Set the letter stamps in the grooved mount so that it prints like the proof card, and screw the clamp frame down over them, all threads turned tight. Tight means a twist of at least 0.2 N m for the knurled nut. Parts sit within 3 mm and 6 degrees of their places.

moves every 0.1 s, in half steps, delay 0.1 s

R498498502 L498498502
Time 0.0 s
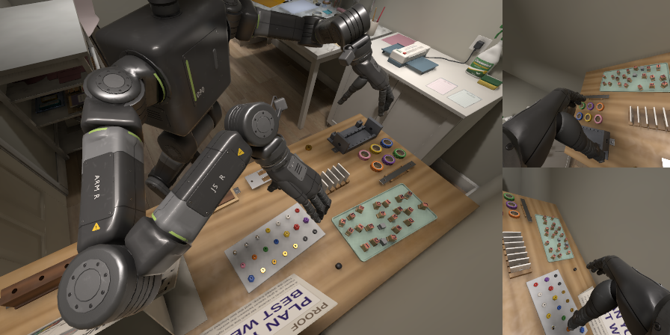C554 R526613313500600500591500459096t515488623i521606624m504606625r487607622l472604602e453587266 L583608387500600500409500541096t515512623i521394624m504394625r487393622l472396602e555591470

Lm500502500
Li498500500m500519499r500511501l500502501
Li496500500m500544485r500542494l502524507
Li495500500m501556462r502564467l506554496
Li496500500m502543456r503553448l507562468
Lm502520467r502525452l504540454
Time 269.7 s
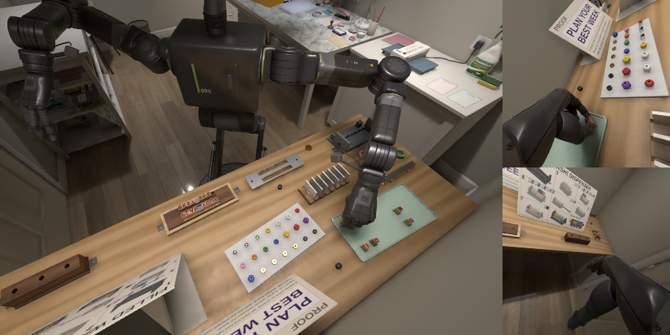C554 R364613375500600500485500401096t515488623i521606624m504606625r487607622l472604602e347576474 L573664321499600496534504594003t515466624i516441625m506456570r491460561l480461555e610603417

L453420508502528498500
L418428517504552497500m500500497r499499497l500499498
L388450524506570497500
L373474527506580497500m500500497l500499499
L367492530505582495500
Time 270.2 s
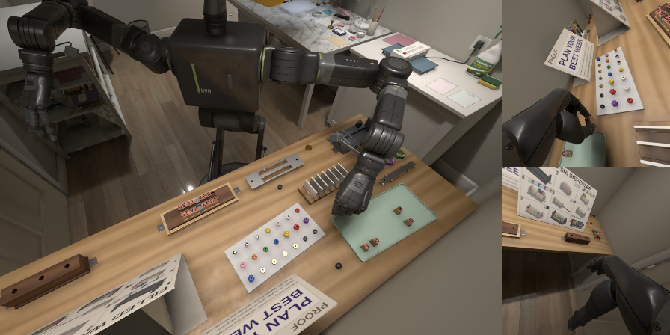C554 R364613375500600500485500401096t515488623i521606624m504606625r487607622l472604602e347576474 L563649324499600497554503584003t515466624i516441625m506456566r490460558l479460552e610601413

L365498530505584495500
L366500532505584495500m500499498r500498499l500499499
Re500502502 L366500532503584495500e453452386
L365500530503584495500e438450379
L365500530501582494500e423452378
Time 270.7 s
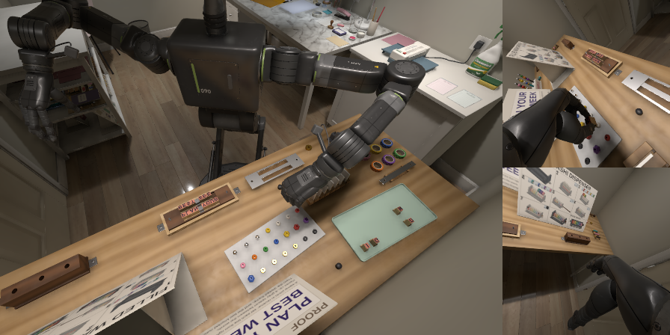C554 R364613375500600500485500401096t515488623i521606624m504606625r487607622l472604602e347576474 L528647332504600501597496524003t515466624i516441625m507455563r490458556l478459551e604591390

L366502532501582494500e407462376
L368500532499582496500e394472383
L368498532499582496500e380484387
L370500533497582496500e364490396
L370504535497582496500e353494406
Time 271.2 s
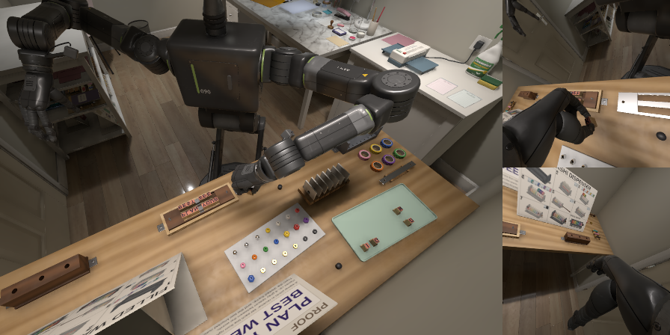C554 R364614375500600500485500401096t515488623i521606624m504606625r487607622l472604602e347576474 L500647339508600497593491464003t515466624i516441625m507455562r490457556l478459551e581583362

L374510533495580497500e348502424
L399524526495564497500e368514444
L430536519498546498500e407520466
L467540510498524500500
L491532504
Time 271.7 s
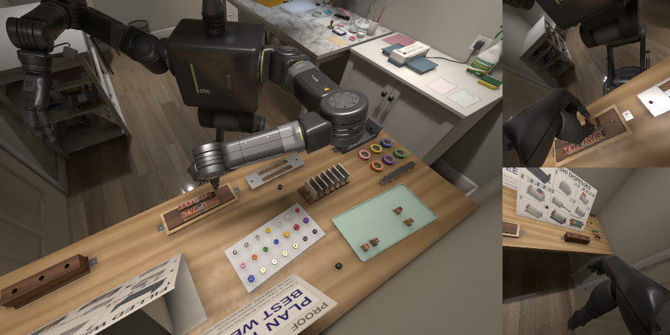C554 R363614375500600500484500401096t515488623i521606624m504606625r487607622l472604602e347576474 L470651346508599489552486416003t515466624i516441625m507455562r490457556l478459551e549584345

L502518500
hold
L502500500
hold
hold
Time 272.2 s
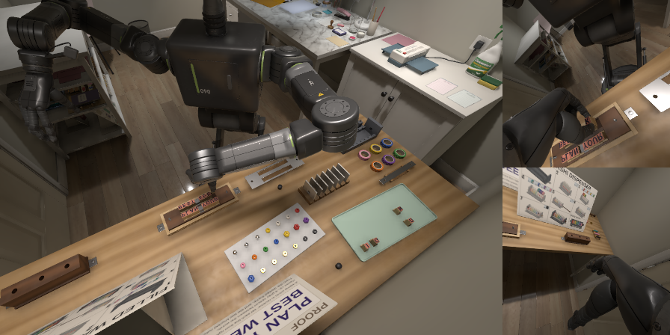C554 R364614375500600500485500401096t515488623i521606624m504606625r487607622l472604602e347576474 L468656347506599488548486414003t515466624i516441625m507455562r490457556l478459551e547586344

hold
hold
L504498501
hold
L504498501
hold
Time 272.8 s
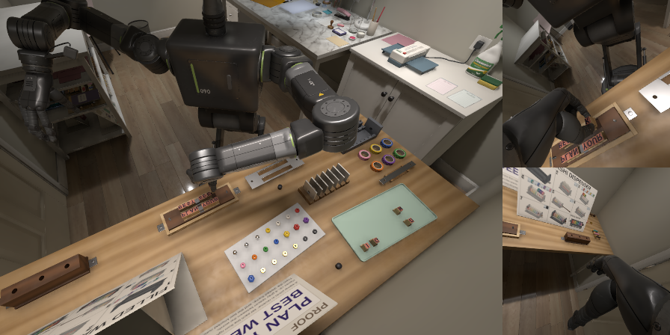C554 R364614375500600500485500401096t515488623i521606624m504606625r487607622l472604602e347576474 L469656347506599488549486414003t515466624i516441625m507455562r490457556l478459551e547586344

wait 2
L500510498500498502500
L498522498500496502500
L500528498502496502500
L500524500
L502516500
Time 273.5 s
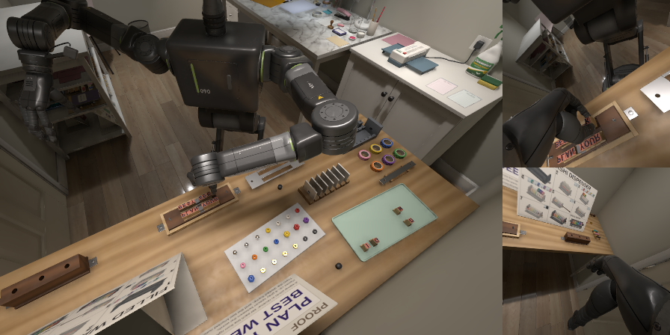C554 R364614375500600500485500401096t515488623i521606624m504606625r487607622l472604602e347576474 L468660347506599489550487415003t515466624i516441625m507455562r490457556l478459551e547589344

L500510500
L502508500
L500508502
hold
L500502502
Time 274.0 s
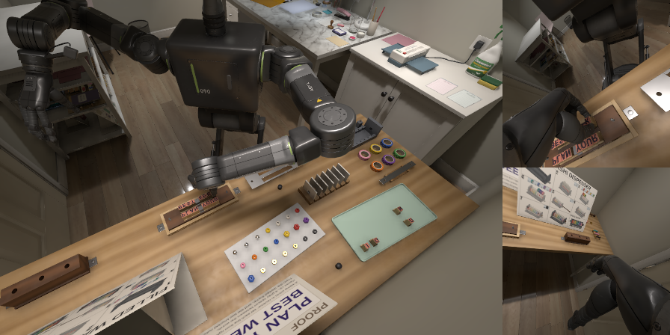C554 R364614375500600500485500401096t515488623i521606624m504606625r487607622l472604602e347576474 L468663347506599489550488415003t515466624i516441625m507455562r490457556l478459551e547591343

L500502500
L500504500
L500504500
hold
hold
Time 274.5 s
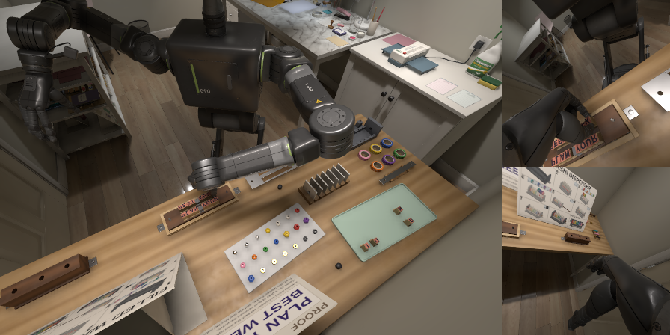C554 R364614375500600500485500401096t515488623i521606624m504606625r487607622l472604602e347576474 L468664347506599489550488415003t515466624i516441625m507455562r490457556l478459551e547591343

hold
Lt501495499i501505499
Lt500499500i500499500
L500498502t500501500
Lt500501500i500498500
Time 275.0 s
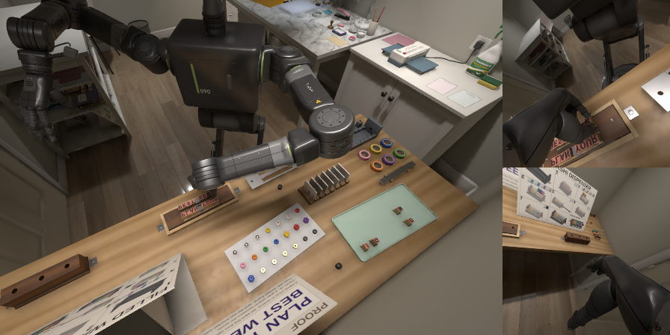C554 R364614375500600500485500401096t515488623i521606624m504606625r487607622l472604602e347576474 L468664347506599489550488415005t515467625i516440626m507455562r490457556l478459551e547591343

Lt500502500i500498500
Lt500503500i499497500
hold
Lm500501503r500501502l500501501
Li500499500m500501504r500501504l500501503
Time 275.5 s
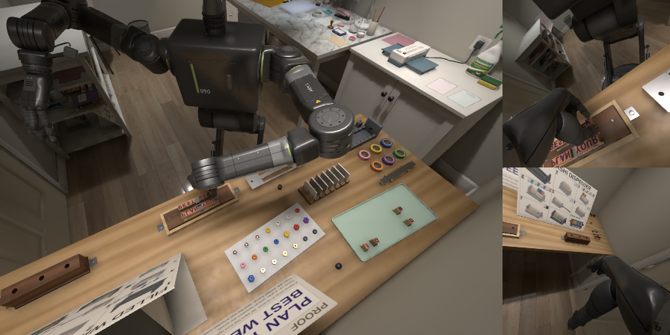C554 R364614375500600500485500401096t515488623i521606624m504606625r487607622l472604602e347576474 L467664347506599489550488415010t515471625i515437626m507455562r490457556l478459551e546591343

Lm500501508r500503505l501503504
L502492500m500500505r500501506l501501506
L502482500l500500504e502484502
L504460501m500500502r500500504l500500503e505474503
L511440504l500500502e516464507
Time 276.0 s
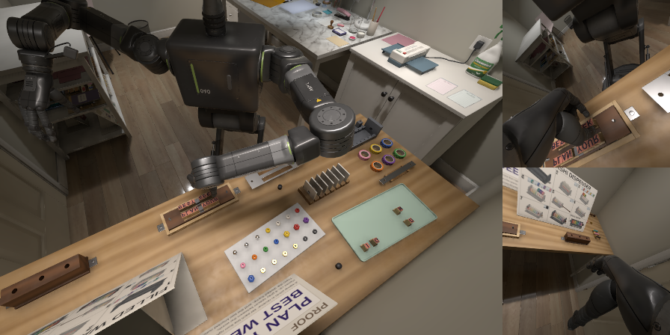C554 R364614375500600500485500401096t515488623i521606624m504606625r487607622l472604602e347576474 L467662347506599489550488415010t515471624i515436626m507456569r490460563l479461557e547591343

L533428516502500502500m500500502r500500502e539462515
L568432530m499500502l501500501e574466527
L599450543507500503500m499500502e605482540
L614474549507500503500m500500502e615494551
L619490552509502503500m500500502e616506558
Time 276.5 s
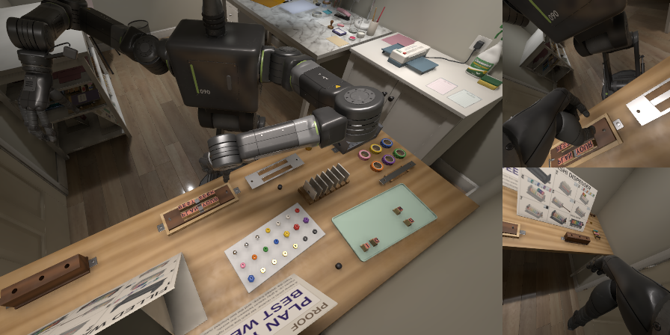C554 R364614375500600500485500401096t515488623i521606624m504606625r487607622l472604602e347576474 L481648353504600491551490414010t515471624i515436626m506457572r490460566l479461559e559583348

L621498553509502503500m500500502e614514569
L622502555509502503500e614524581
L621502553509500503500e610526592
L612508549508502501500e596526593
L601518545508502501500e577530590
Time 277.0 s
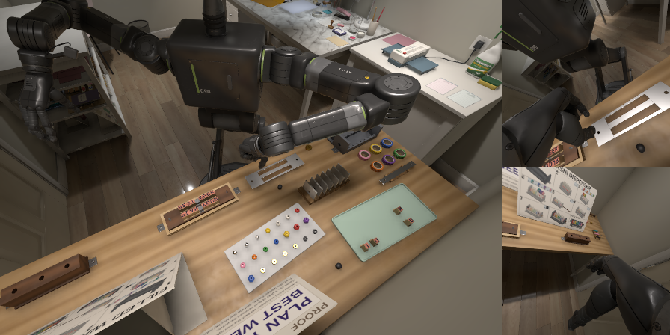C554 R364614375500600500485500401096t515488623i521606624m504606625r487607622l472604602e347576474 L509647366501600496550497414010t515471624i515436626m506457574r490460566l479461559e587587366

L579530535506502501500e556528573
L553538521e535520549
L528530509e514514524
L511518502e505506507
hold
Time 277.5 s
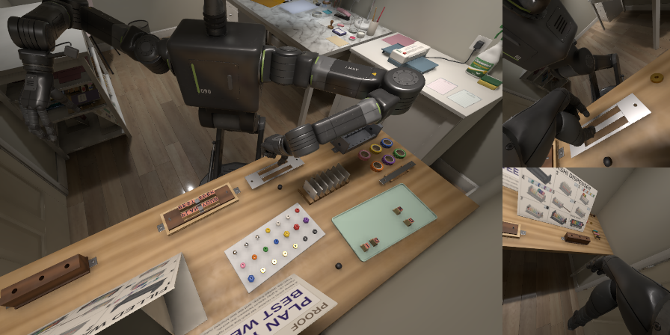C554 R364613375500600500485500401096t515488623i521606624m504606625r487607622l472604602e347576474 L523654373500600500549500413010t515471624i515436626m506457574r490460566l479461559e599592382

hold
L500498498
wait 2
L500500498
L497500496
hold
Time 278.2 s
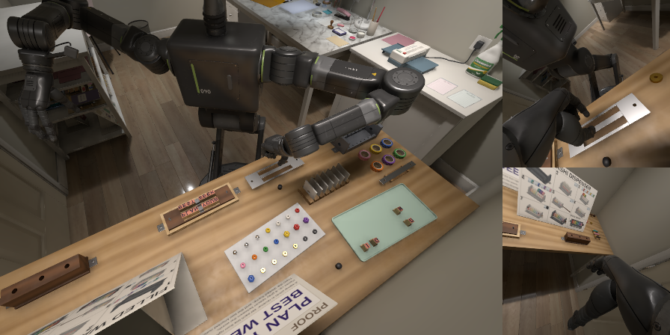C554 R364614375500600500485500401096t515488623i521606624m504606625r487607622l472604602e347576474 L523654373500600500549500413010t515471624i515436626m506457574r490460566l479461559e600592382

hold
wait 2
Lt500505501i500494501m500500504
Lt500517502i501482502m499495522
Lt500531501i503469501m498472544
Lt501532498i507468498m499448545
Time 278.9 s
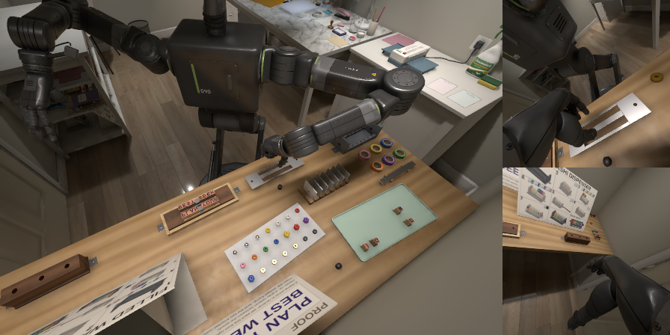C554 R364614375500600500485500401096t515488623i521606624m504606625r487607622l472604602e347576474 L523654373500600500549500413025t515480626i516424627m506456587r490460566l479461559e599592381

Lt500526496i506478497m501443528
Li506487497m502467508
Lm502482500
hold
hold
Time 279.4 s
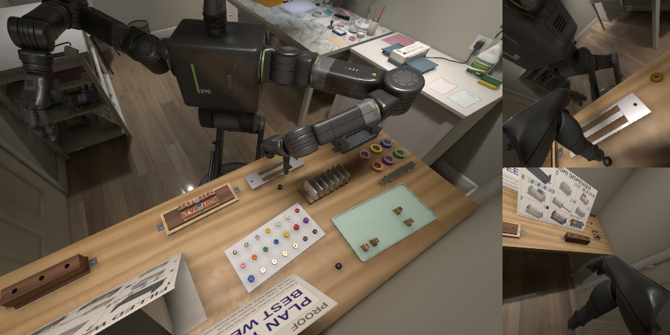C554 R364614375500600500485500401096t515488623i521606624m504606625r487607622l472604602e347576474 L523654373500600500549500413096t515511623i524394624m506397625r490460566l479461559e599592381

Lm500498500
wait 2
L502508500502498500500t500491502i500504501m500504500
L502516500t500489502i500509501m500509500
L502524500i500512501m500512500
L502528500t500494500i500511500m500512500
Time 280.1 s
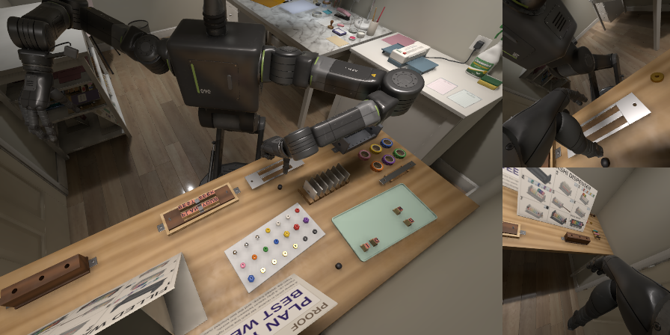C554 R364614375500600500485500401096t515488623i521606624m504606625r487607622l472604602e347576474 L523656373501600501550500413089t515504624i524401625m507400625r490460566l479461559e599593381

L502532500t500496500i500505500m500505500
L500532498t500496500i500503500m500504500
L500532498t500496500i500503500m500502500
L500530498t500499500i500501500
L502528498t500497500i500502500m500502500
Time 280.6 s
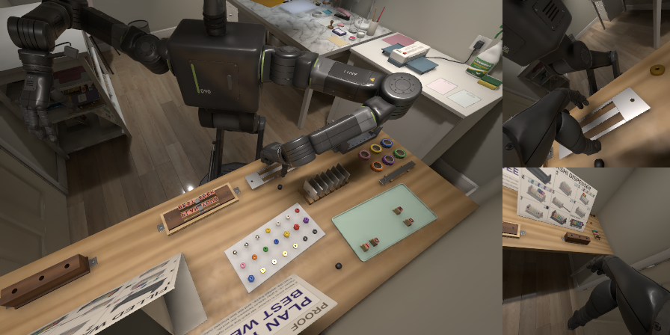C554 R364614375500600500485500401096t515488623i521606624m504606625r487607622l472604602e347576474 L523664373501600501550500413072t515497625i524410625m506409625r490460566l479461559e599595380

L502524498t500501500i500499500m499500500
L500520500m500499500
L500516500t500501500m500499500
L500510498
hold
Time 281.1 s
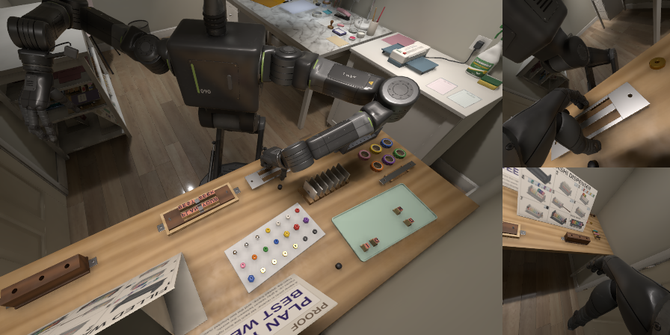C554 R364614375500600500485500401096t515488623i521606624m504606625r487607622l472604602e347576474 L523669373500600500550500413073t515497625i524409625m506409625r490460566l479461559e598597379

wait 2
Lt500496500i500505500m500505500
hold
Lt500496500i500505500m500505500
Lt500496500i500505500m500505500
Lt500496500i500505500m500505500
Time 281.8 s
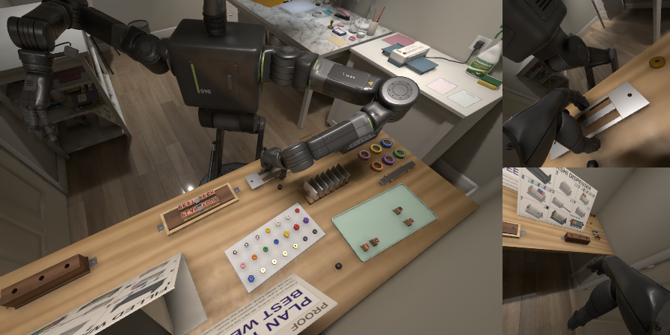C554 R364614375500600500485500401096t515488623i521606624m504606625r487607622l472604602e347576474 L523669373500600500550500413065t515493625i524414625m506414625r490460566l479461559e598597379

Lt500496500i500505500m500505500
Lt500496500i500505500m500505500
Lt500501500i500501500m500501500
Lt500493500i500503500m500503500
Lt501484499i499506500m500506499r500500497l500500498
Lt501478497i499509499m500509498
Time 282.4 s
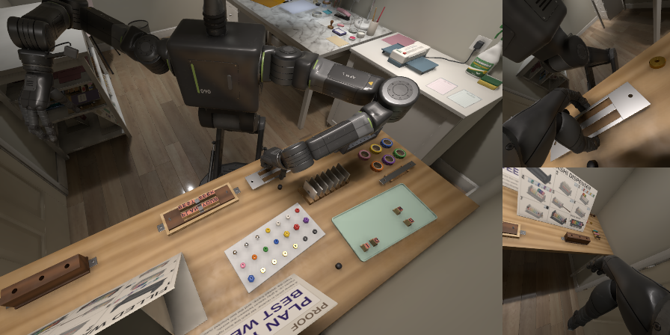C554 R364614375500600500485500401096t515488623i521606624m504606625r487607622l472604602e347576474 L523669373500600500550500413057t515491625i524419625m506419625r490460566l479461559e598597379

Li499509499r500500497l501500497
L500494498t501479497i499512499m500512498r500500497
L500488498m500512497r500500497l501499498
L500470498l500500498
L500448500r500500497l500500498
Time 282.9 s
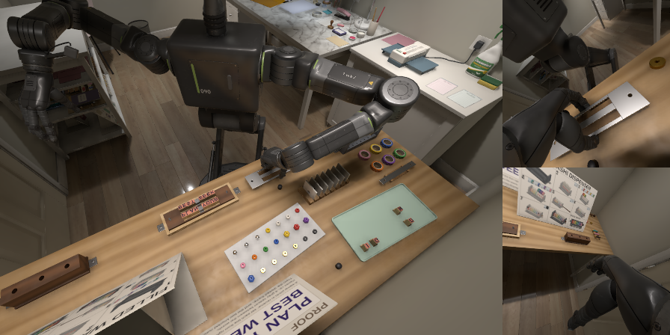C554 R364614375500600500485500401096t515488623i521606624m504606625r487607622l472604602e347576474 L523669373500600501550500413054t515488624i524420626m507420625r490460561l480461556e598597379

L488424492t501478497i499512498l500500498e500470500
L466410480t501488498i500512498m500508500r500499497l500499498
L436414461t501489498m500507500l500499498
L407438446t501489498i500510499m500507500
L389464435t501491497i499506499m499507499r499499499l500499499
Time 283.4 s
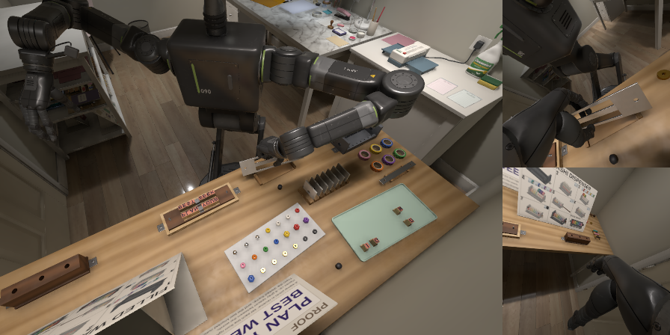C554 R364613375500600500485500401096t515488623i521606624m504606625r487607622l472604602e347576474 L518652370500600500550500413015t516466622i523437623m506435623r490459558l479460553e595590376

L384486431t499509503i501495502m500497502r500501509l500501508e393478401
L422496453500500502500t498506504i501498503m500500503
L466500478i501498502m501500503
Lt499498501i500503500m500503501
Lt500494500i500506500m500505500
